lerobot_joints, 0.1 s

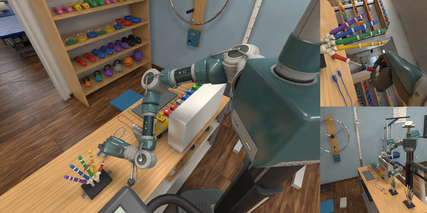R joints 61 30 -112 97 -16 -106 87, 554 -170 937, 43 -69 -58, 83 6 55, 2, tips 18 34 106, 19 58 108, 6 44 65, -10 41 58, -22 41 52. Torso joints 828. Base. Camera 340 265 1577, -4 -73 -68, -100 6 -1
{"j1.pos": 60.7, "j2.pos": 29.9, "j3.pos": -112.4, "j4.pos": 97.2, "j5.pos": -15.7, "j6.pos": -105.7, "j7.pos": 86.9, "grip.pos": 2, "thumb_x.pos": 17.7, "thumb_y.pos": 34.1, "thumb_z.pos": 105.8, "index_x.pos": 18.7, "index_y.pos": 57.8, "index_z.pos": 107.6, "middle_x.pos": 6.1, "middle_y.pos": 44.2, "middle_z.pos": 64.7, "ring_x.pos": -10.3, "ring_y.pos": 41.4, "ring_z.pos": 57.8, "little_x.pos": -21.7, "little_y.pos": 41.2, "little_z.pos": 52.2, "t1.pos": 828.3, "forward.pos": 0.0, "left.pos": 0.0, "turn_left.pos": 0.0}

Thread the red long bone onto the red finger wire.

{"j1.pos": 60.3, "j2.pos": 29.1, "j3.pos": -112.2, "j4.pos": 96.0, "j5.pos": -15.6, "j6.pos": -105.4, "j7.pos": 87.0, "grip.pos": 0, "thumb_x.pos": 17.6, "thumb_y.pos": 36.6, "thumb_z.pos": 104.3, "index_x.pos": 18.9, "index_y.pos": 53.9, "index_z.pos": 105.8, "middle_x.pos": 6.1, "middle_y.pos": 44.3, "middle_z.pos": 64.7, "ring_x.pos": -10.5, "ring_y.pos": 41.6, "ring_z.pos": 57.7, "little_x.pos": -21.0, "little_y.pos": 40.4, "little_z.pos": 52.7, "t1.pos": 828.2, "forward.pos": -0.2, "left.pos": -0.1, "turn_left.pos": 0.0}
